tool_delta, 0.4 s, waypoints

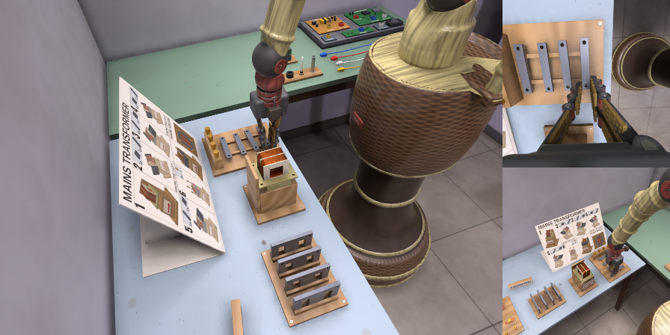R 14 637 693, -3 100 9, 95 0 32, 15. Base. Camera 680, -4 73 68, 100 6 0

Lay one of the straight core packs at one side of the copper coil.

R480504416510500453485 B500500500
